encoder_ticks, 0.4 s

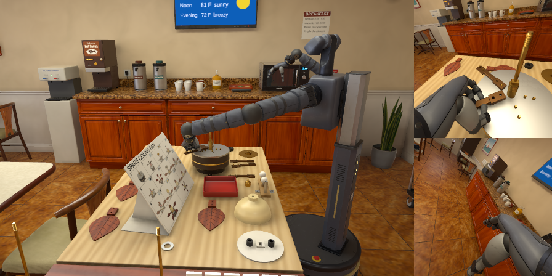R joints 87 74 -52 111 75 -84 33, 520 -370 1175, 17 0 -99, 99 0 17, 96, tips 15 -12 123, 21 106 124, 4 106 125, -13 107 122, -28 104 102. L joints 71 74 -90 54 145 -66 -49, 505 524 879, -17 -46 -87, -94 33 0, 4, tips 18 -33 106, 18 -59 108, 6 -45 63, -10 -42 56, -22 -41 51. Torso joints 671. Base. Camera -458 1603 1437, 61 -73 -32, -77 -64 -1
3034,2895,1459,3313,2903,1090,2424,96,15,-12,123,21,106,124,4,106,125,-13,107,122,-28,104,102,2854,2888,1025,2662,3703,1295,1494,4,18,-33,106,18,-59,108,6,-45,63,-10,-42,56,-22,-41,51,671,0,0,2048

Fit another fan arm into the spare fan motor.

3034,2896,1459,3313,2903,1090,2424,96,15,-12,123,21,106,124,4,106,125,-13,107,122,-28,104,102,2842,2881,1028,2649,3710,1297,1482,0,18,-36,104,19,-51,104,6,-45,63,-11,-43,56,-21,-41,52,672,0,0,2048
